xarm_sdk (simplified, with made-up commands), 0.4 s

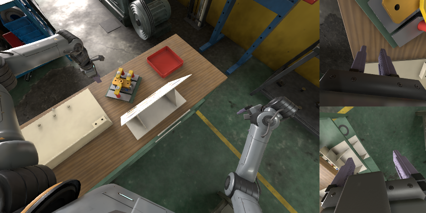R 542 -360 126, 0 0 -100, -74 -67 0, 94. L 489 563 106, 0 0 -100, -71 -71 -1, 31. Base. Camera 212 20 776, 34 13 -93, 37 -93 0
right.set_servo_cartesian([542.0, -359.9, 126.1, -179.8, 0.0, -47.7])
right.set_gripper_position(850)
left.set_servo_cartesian([489.4, 562.6, 105.8, -179.7, 0.0, -44.9])
left.set_gripper_position(281)
base.move(0.0, 0.0, 0.0)

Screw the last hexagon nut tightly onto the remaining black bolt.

right.set_servo_cartesian([541.9, -359.9, 126.0, -179.9, 0.0, -47.7])
left.set_servo_cartesian([415.5, 626.8, 91.9, -180.0, -0.3, -14.3])
